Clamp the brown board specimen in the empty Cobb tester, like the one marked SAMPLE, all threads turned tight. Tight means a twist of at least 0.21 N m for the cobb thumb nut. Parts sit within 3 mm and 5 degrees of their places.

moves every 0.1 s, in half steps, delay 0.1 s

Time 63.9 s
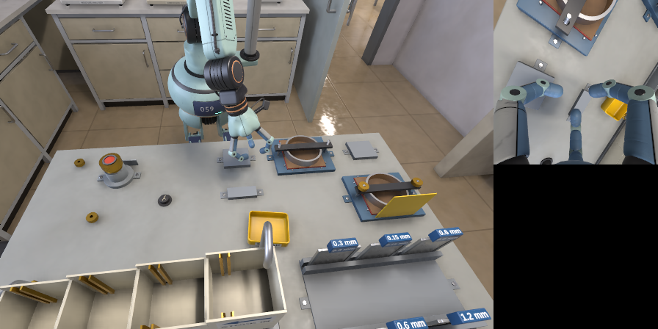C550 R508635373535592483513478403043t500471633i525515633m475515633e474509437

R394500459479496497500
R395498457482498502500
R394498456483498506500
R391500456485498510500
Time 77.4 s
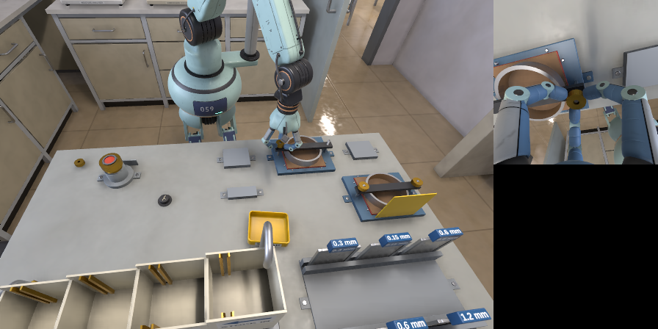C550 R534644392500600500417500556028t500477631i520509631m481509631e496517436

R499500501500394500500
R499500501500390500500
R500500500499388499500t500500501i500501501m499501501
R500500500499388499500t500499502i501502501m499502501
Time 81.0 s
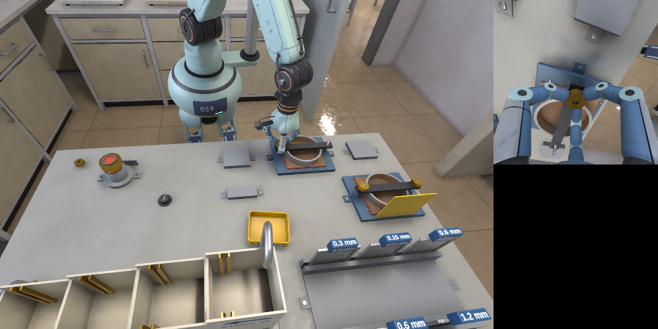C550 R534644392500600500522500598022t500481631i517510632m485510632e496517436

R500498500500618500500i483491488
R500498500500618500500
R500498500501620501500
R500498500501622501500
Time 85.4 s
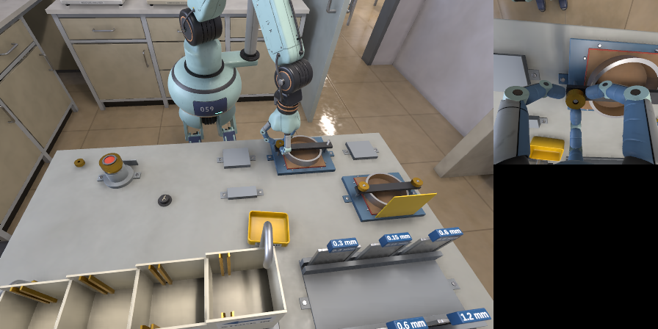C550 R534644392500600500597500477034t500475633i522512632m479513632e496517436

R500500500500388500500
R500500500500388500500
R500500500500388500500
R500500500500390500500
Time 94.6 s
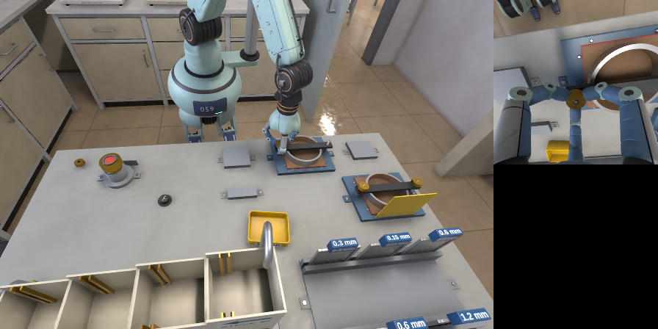C550 R534645392500600500579500438022t500481631i516509632m484509632e496517436

R501500501500618500500
R501500501500618500500
R501500501500622500500
R503500500500622500500
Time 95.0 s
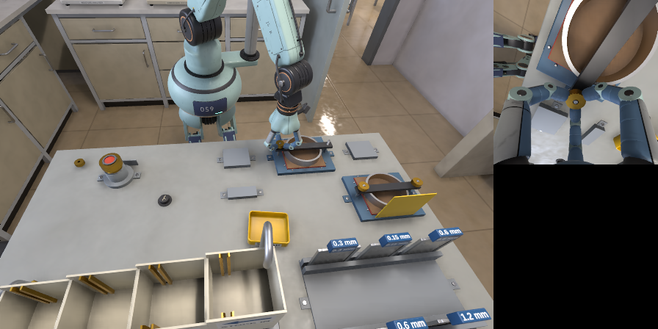C550 R534645392500600500501500400022t500481631i516509632m484509632e496517436

R503500500500620500500
R503500500499618501500
R501500499499620501500
R501500499500620500500i483492488
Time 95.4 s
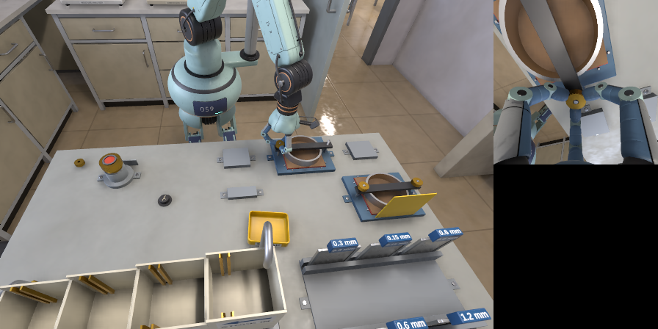C550 R534645392500600500430500428022t500481631i516509632m484509632e496517436

R501500499500620500500
R501500499500622500500
R501500499500618500500
R501500499500614500500t500508495i487494491m512494492
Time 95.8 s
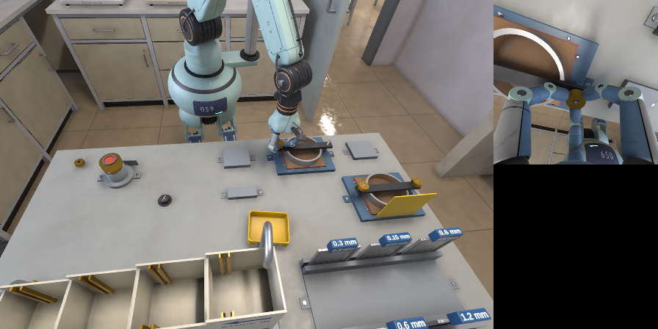C550 R534645392500600500402500521022t500481631i516509632m484509632e496517436

R501498499500572500500t500503499i495498498m505498498
R501498499501526501500t500499500i501500500m499500500
R501500499501506501500t500496500i503502500m497501500
R500500500500496500500t500495500i504502500m496502500
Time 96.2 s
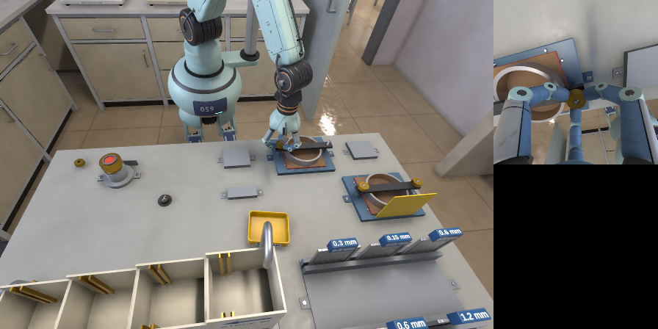C550 R534644392500600500420500560024t500480631i518510633m482510633e496517436

R500500500500460500500
R500500500500422500500i502501500m498501500
R500500500500404500500m499501500
R499500501500400500500t500499501
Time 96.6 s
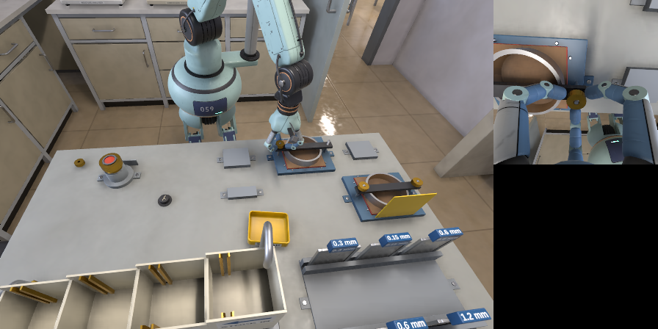C550 R534644392500600500406500535032t500476631i521512632m479511633e496517436

R499500501500402500500
R500500500500400500500
R500500500500400500500i501501500
R500500500500400500500t500505500i496498500m505498500
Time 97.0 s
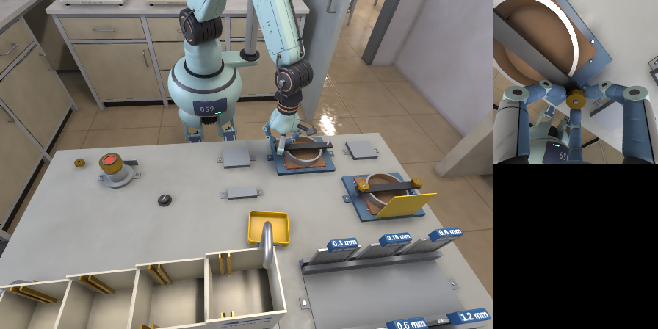C550 R534644392500600500412500453033t500475632i521512632m479512633e496517436

R500500500500402500500
R500500500501406499500t500505500m505498500
R500500500501442499500t500503500i496498500m500500499
R501500499500480500500t500503500i501500500m500500499
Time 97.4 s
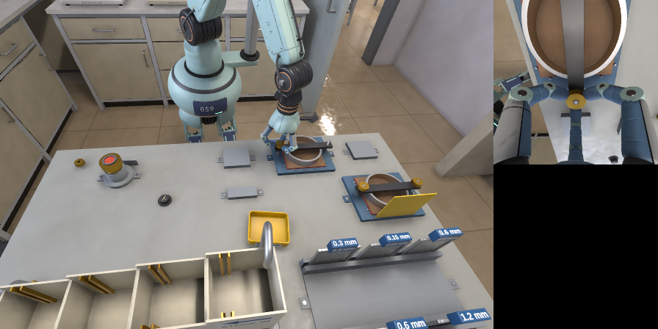C550 R534644392500600500462500408025t500480632i518511633m482510633e496517436

Rt500501499i497497498m505497497
R500500500500500500500t500506495i490493493m512493493
Rt500510493i484490488m518490488
R500500500t500507495i488493492m513492492
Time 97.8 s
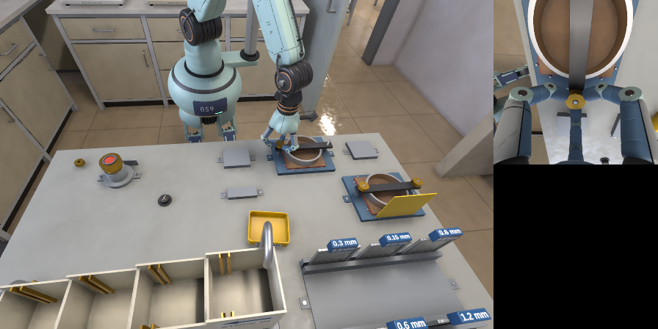C550 R534645392500600500465500406022t500481632i516509632m483510632e496517436

R500500500500508500500i489494493
R500500500500542500500
R500500500500578500500m512493493
R501500501500594500500
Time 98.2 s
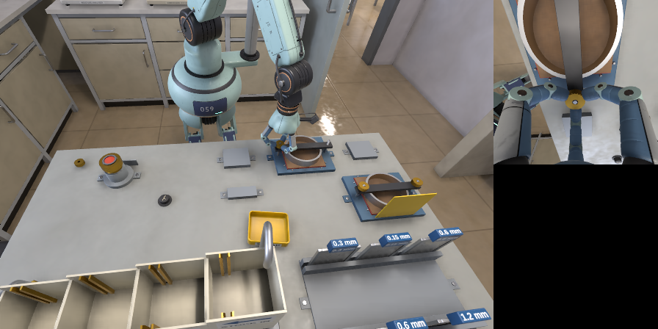C550 R534645392500600500446500416022t500481632i516509632m484509632e496517436

R501500501500598500500t500509494i487494491m513492491
R501500501500600500500t500510494i485493490m515491490
R501500501500598500500t500511493i484492488m516490488
R501500501500598500500
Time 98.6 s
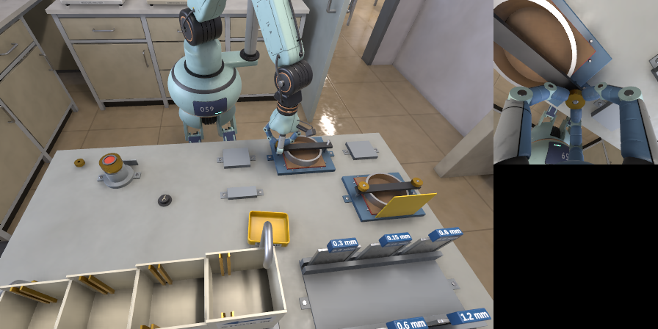C550 R534645392500600500404500474022t500481631i516509632m484510632e496517436

R501500501500598500500m516489488
R501500501499600501500
R501500501499594501500t500508495i487494492m513491492
R503500500500558500500t500503499i495498498m505497498
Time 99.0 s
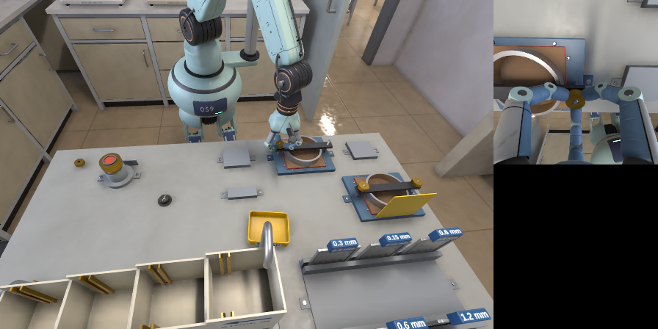C550 R534645392500600500411500545022t500481631i517509632m484510632e496517436

R503500500500522500500t500499500i501501500m499500500
R503500500500506500500t500497500i503502500m497502500
R500498500t500495500i503502500m496502500
R500486500
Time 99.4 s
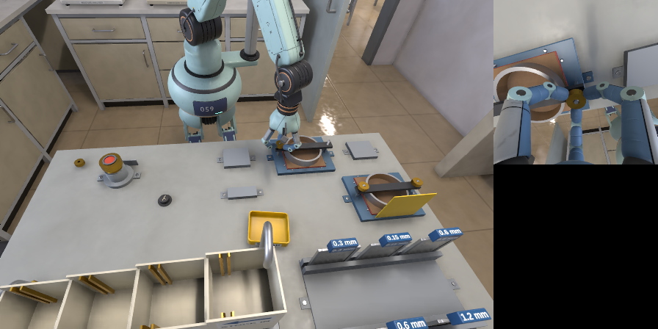C550 R534645392500600500421500561027t500479632i519511632m482511632e496517436

R497472500t500495500i504502500m495502500
R483460498t500495500i505503500m495502500
R462452497499496499500
R428458496496488496500t500497501m497501500
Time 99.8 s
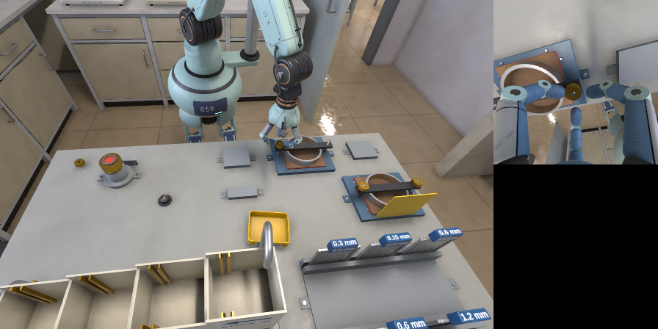C550 R531638392500600500421500561038t500473632i523513632m477514633e494514438

R398472493493480493500
R382484492490470493500
R379492492486462492500
R377496492481458494500
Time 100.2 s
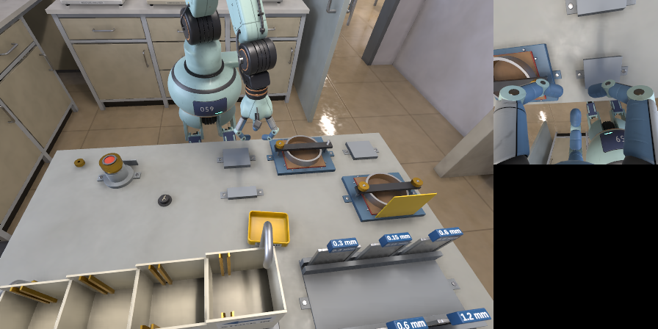C550 R509632390506600494411508545042t500471633i525514632m475514633e481506445

R377498492479456497500
R377500492477456501500
R377500492478456507500
R379500492481456512500
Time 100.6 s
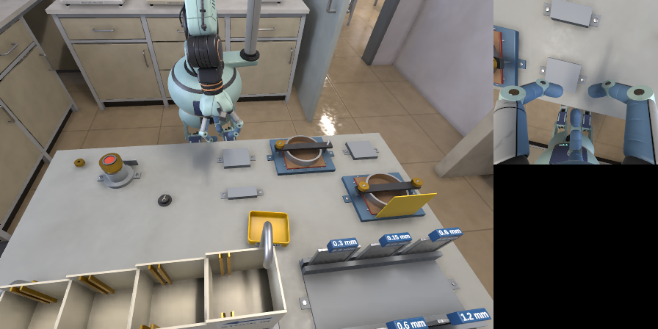C550 R483632388513597482402516513042t500471633i525514632m475514633e470502451

R382502492482456516500
R379502489485456519500
R378502490489456520500
R379502492494456521500
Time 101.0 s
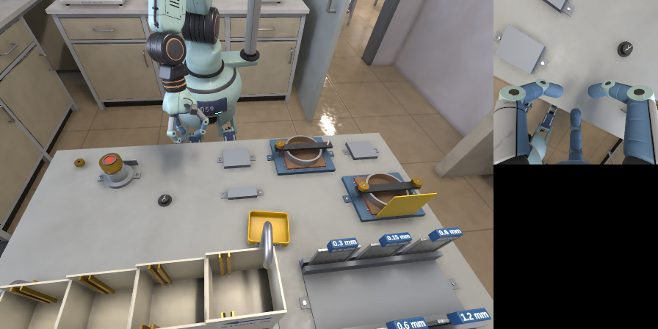C550 R456631386510596473402505480042t500471633i525514632m475514633e463501452

R381502490497456524500
R382502489501456523500
R381502487505456521500
R378502488511456521500
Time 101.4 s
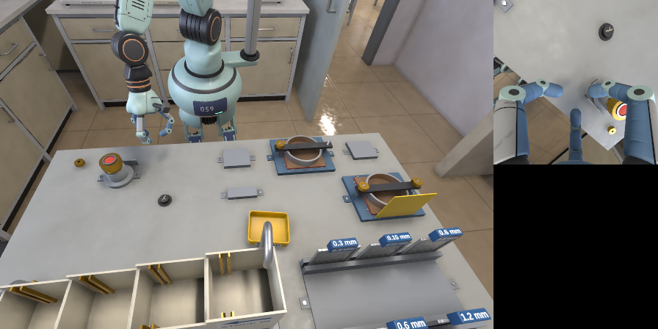C550 R430632384504596474414490450042t500471633i525514632m475514633e456503449

R382502486513456518500
R382502486516456515500
R379502486519456512500
R378504488520456508500
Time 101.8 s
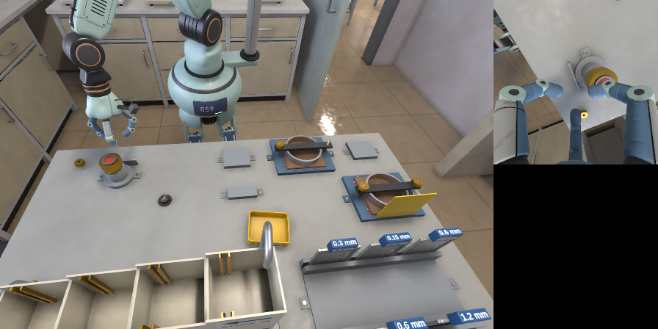C550 R404632382500599485436488424042t500471633i525514632m475514633e445508441

R379508486520458505500
R381520487517464502500
R388530489513472501500
R419546493506484500500
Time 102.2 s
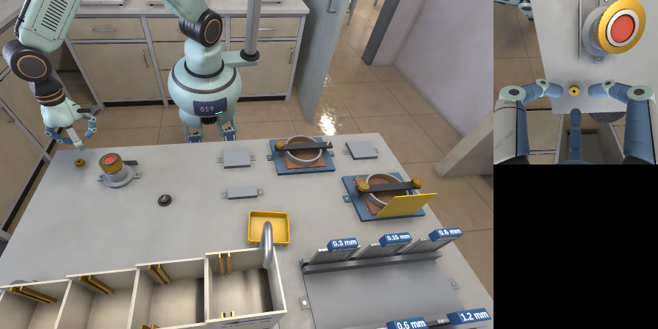C550 R377635380500600498461498408042t500471633i525514632m475514633e429520432

R450558495501492501500
R479550497
R494536497
R503520500
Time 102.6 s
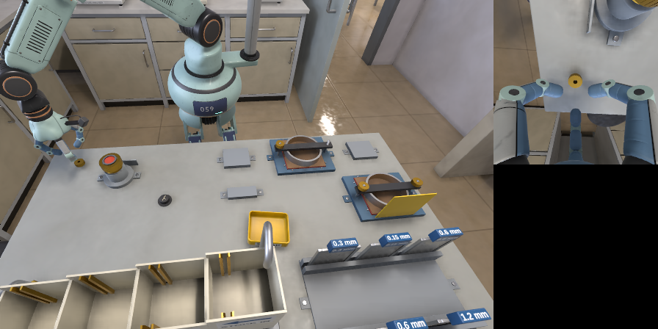C550 R368645379500600500467500406042t500471633i525514632m475514633e419531427

R501510501
hold
R500502500
hold
hold
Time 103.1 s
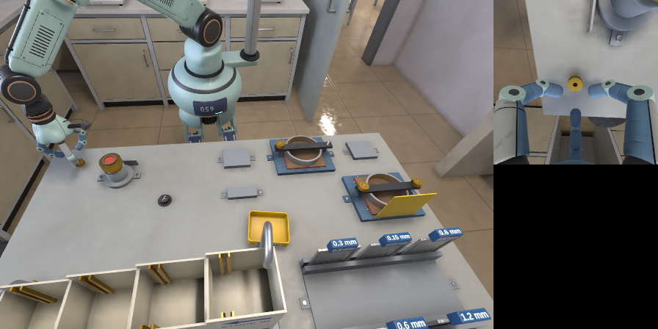C550 R368647379500600500467500406042t500471633i525514632m475514633e418532426

hold
R501510501
R503524503
R504538501
R503546500
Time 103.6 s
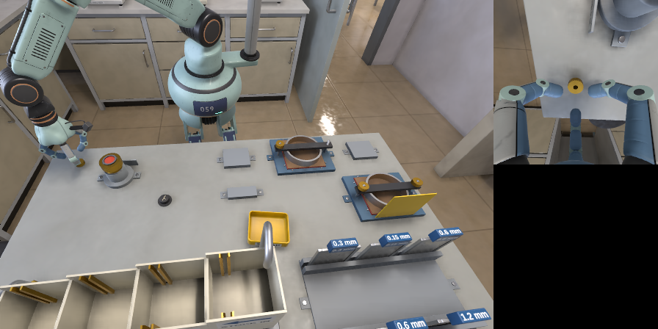C550 R368650379500600500467500406042t500471633i525514632m475514633e418533426

R500540500
R500526500
hold
hold
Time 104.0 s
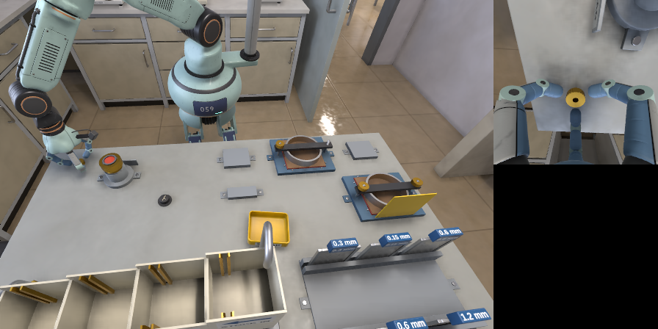C550 R368658379500600500467500406042t500471633i525514632m475514633e416537423

R500500500
Rt500514500i490494500m510494500
hold
Rt500512500i489494500m511494500
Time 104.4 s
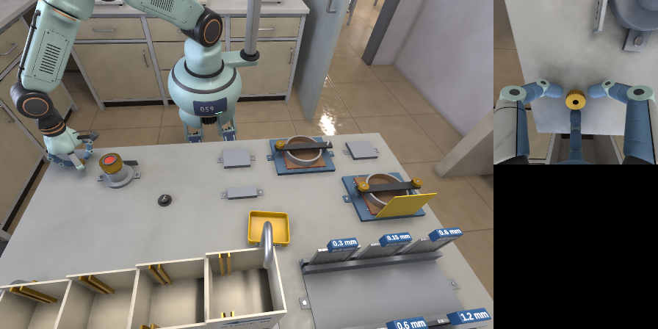C550 R369659379500600500467500406038t500474633i523513633m477513633e416538423

Rt500497499i499500499m501500499
Rt500500496i495497495m505497495
Rt500505494i490494491m510494491
Rt500508494i489494491m512493491
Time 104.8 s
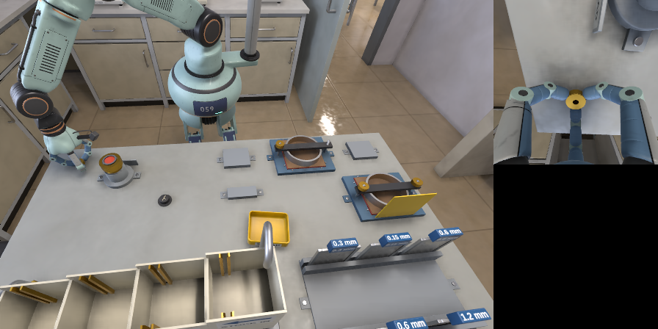C550 R369658379500600500467500406024t500480632i517510632m482510633e416538423

Rt500507496i490495493m510494493
Ri491495495
Rm509495494
hold
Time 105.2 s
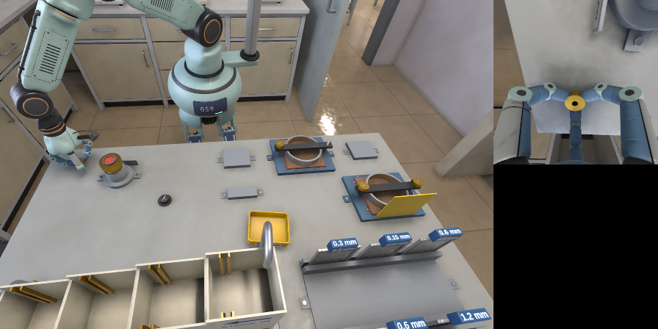C550 R369659379500600500467500406021t500481631i516509630m484509631e416538423

hold
R500486500
R500470500
R506446500500498500500
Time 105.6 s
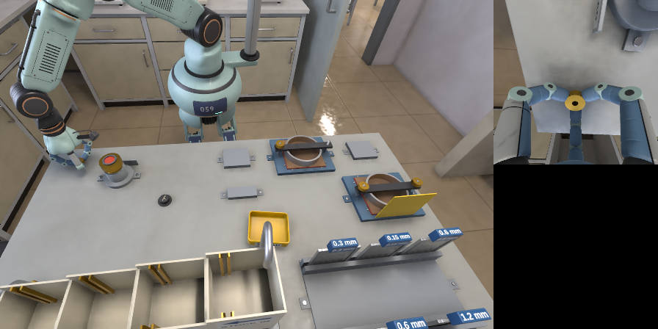C550 R369657379500600500467500406022t500481631i516509631m484509631e416537424

R514424502501492501500
R537412504502482504500i491494494m509494494
R564412508500470506500
R588430508500456511500
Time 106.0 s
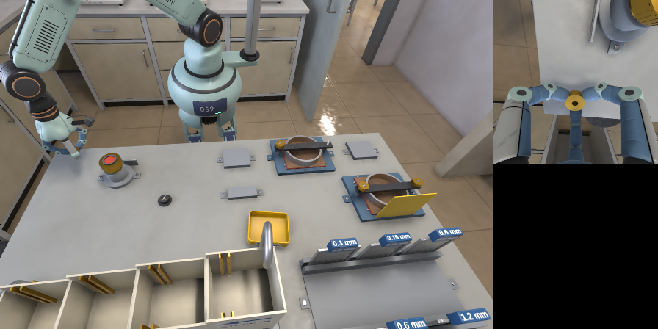C550 R372643380498600500473499404022t500481631i516509631m484509631e423527428

R604450509501442517500
R614470510501434520500
R617484513502430524500m508493494
R618492514502428527500
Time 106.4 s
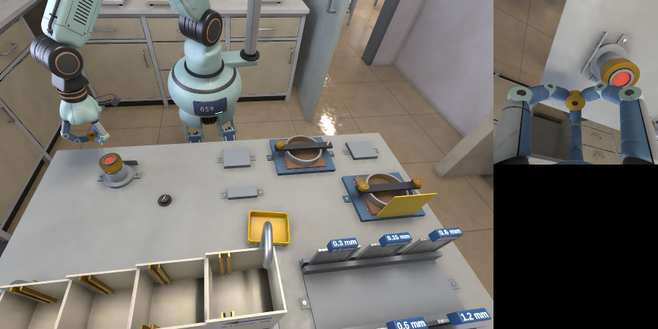C550 R393631381487599497513498401022t500481631i516509631m484509631e441512436

R617494513502428527500
R617496513505428527500
R618498514507428525500
R615498514507428522500
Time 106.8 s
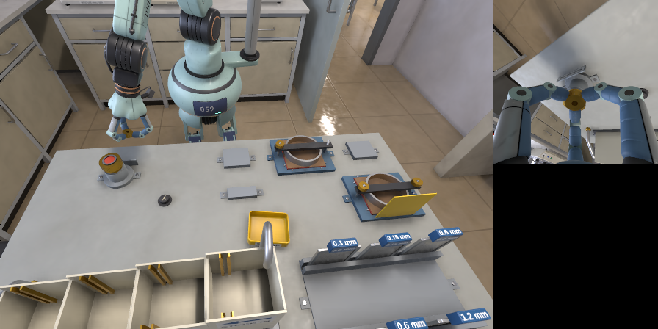C550 R419629384470594487563509423022t500481631i516508630m483508631e458504445

R615498514507430522500i492494494
R617500513508430521500
R617500513509428519500
R614500513511428518500
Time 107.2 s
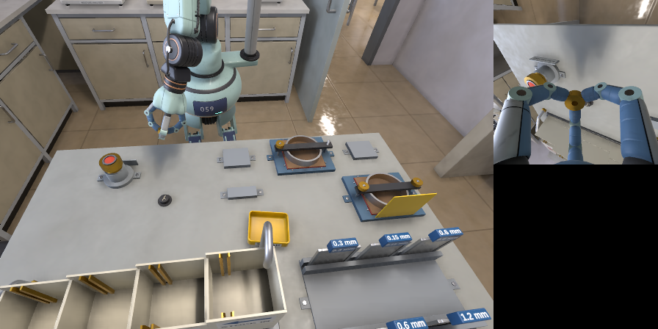C550 R444629386464589474590526465022t500481631i516508630m483508631e467501452

R614500513512430517500
R612500511512430514500
R612502511513430512500
R612502511515430514500i492493495
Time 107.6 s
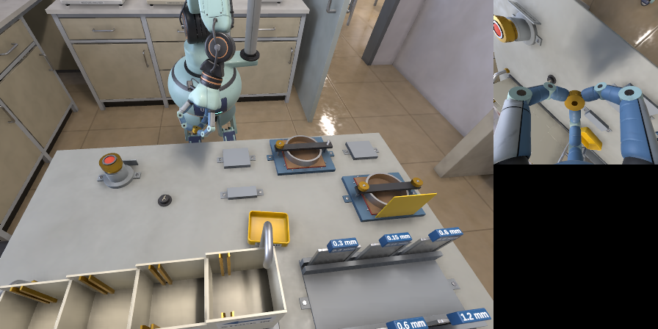C550 R469628389469588463591539517022t500481631i516508630m483508631e472500456

R611502510516430512500
R612502509517430511500
R613500507517430511500
R616502507520428511500
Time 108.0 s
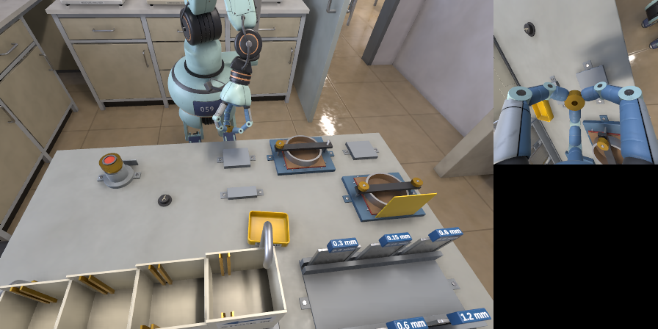C550 R494629391481589460565543563022t500480631i516508631m483508631e478501456

R613502507523428510500
R615502506526428508500
R615504506526428508500
R615504506529426507500m508493495
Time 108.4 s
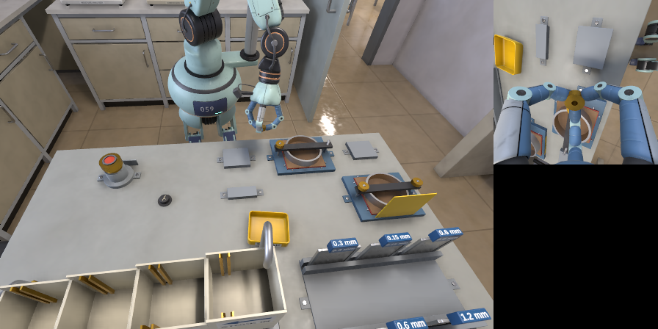C550 R520629394493594468518533593022t500480631i516508631m483508630e485503453

R616504504529426507500
R618504503527428506500
R618506505524434503500
R615506506521446501500
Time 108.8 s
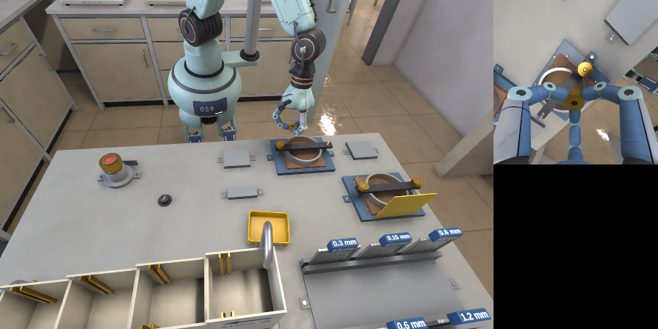C550 R545630396498599485465513593022t500480631i516508631m483508631e496510447

R609508506518458501500
R599510505514472499500
R582512505507484498500
R554516504503494497500
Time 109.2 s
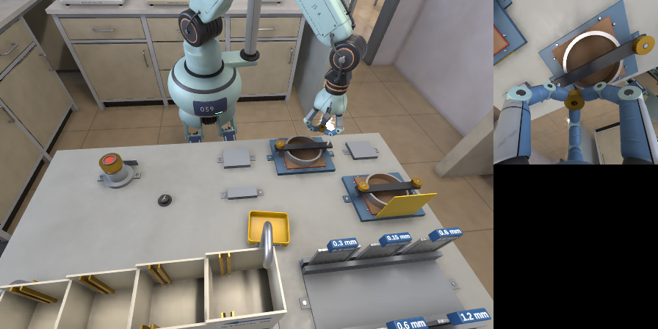C550 R569632398499600499436500577022t500480631i516508631m483508631e510521441

R530518500
R511514500501500499500
R503508500
hold
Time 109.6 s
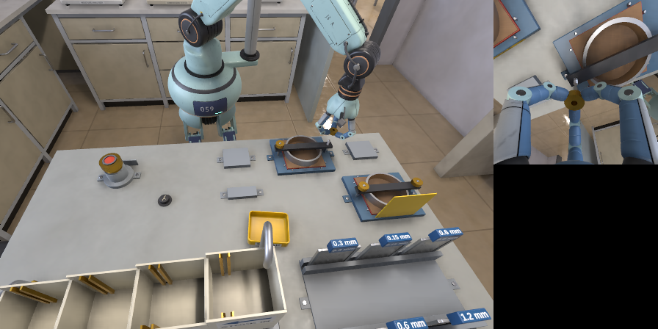C550 R577635399500600500434500575022t500480631i516508631m483508631e516527440

hold
hold
hold
Ri493493495
hold
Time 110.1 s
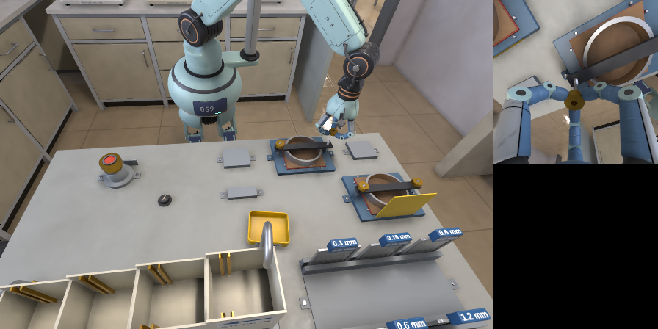C550 R577636399500600500434500575022t500480631i516508631m483508631e516527440

hold
R497508494
R494518489
R492520488
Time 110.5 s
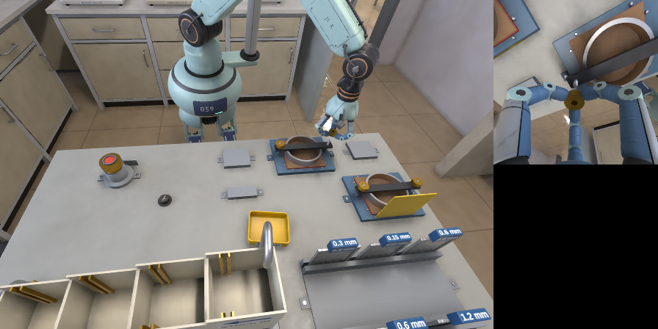C550 R576637398500600500434500575022t500480631i517507631m483508631e516527440

R494516492t500509495m507493495
R497512497
R501508501
R502506504
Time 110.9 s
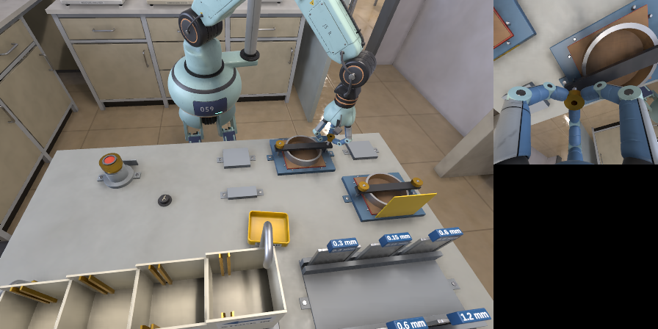C550 R575640397500600500434500575022t500480631i517507631m483507631e516529438

R503506506
R501506501
R499504499
R499504499
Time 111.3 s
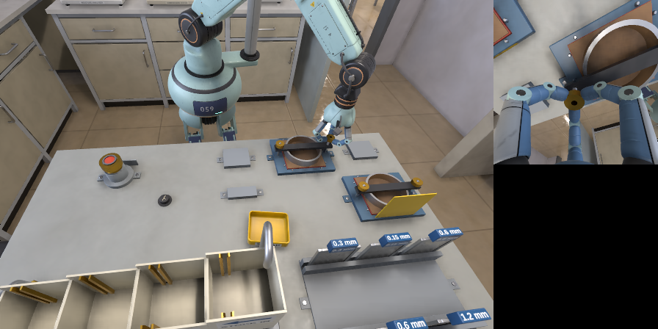C550 R576642397500600500434500575022t500480631i517507631m483507631e517529438

hold
R500502500
hold
hold
hold
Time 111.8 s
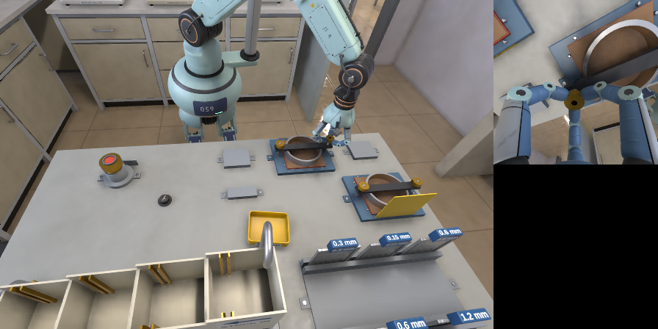C550 R576642397500600500434500575022t500480631i517507631m483507631e517530438

R500504500t500511493i490492492m510491492
R501508501t500512493i489492492m511491492
R503510500
R501508499500508500500m511491491
R500504500500550500500
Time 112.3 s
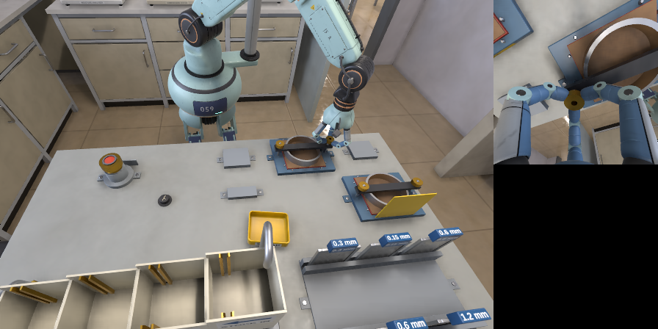C550 R576644397500600500434500575021t500480631i516507630m483507631e518530437

R501500499499594501500
R501500499499614501500
R501500499500618500500
R501500499500622500500
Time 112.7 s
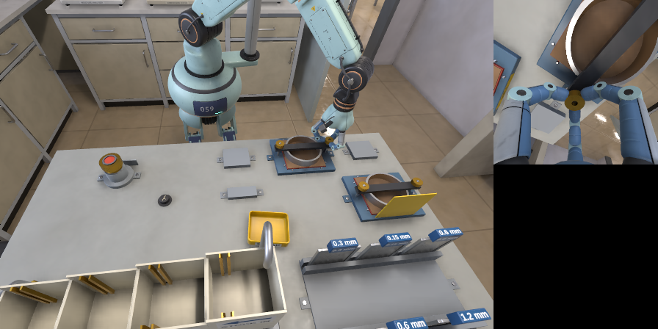C550 R576644397500600500486500599021t500481631i516507631m483508631e518531437

R499500499500620500500
R499500499500620500500
R499500499501620499500
R499498499501620499500
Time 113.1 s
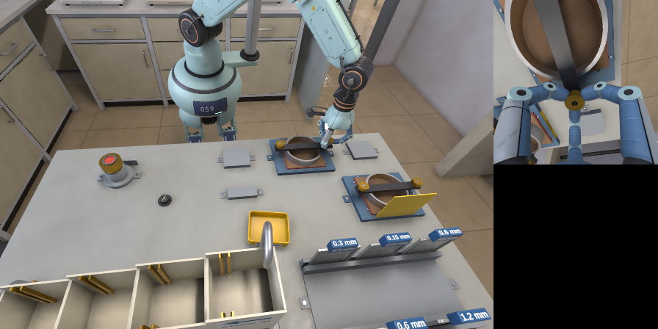C550 R576644397500600499569501573021t500481631i516507631m483508631e518531438

R499498499501622501500
R497498500501620501500
R497498500500620500500
R497498500500622500500
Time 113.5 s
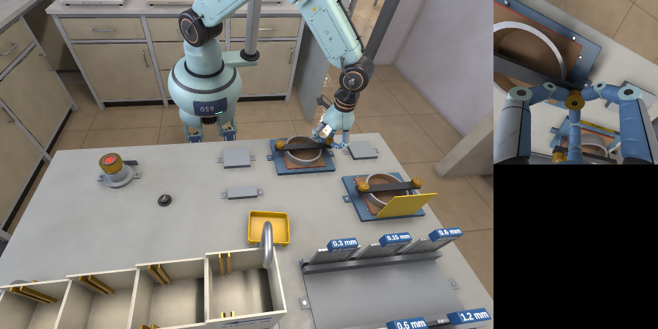C550 R576644397500600500600500492021t500481631i516507631m483508631e518531437

R497498500500620500500
R497498500500618500500
R497498503500620500500
R497498503500620500500
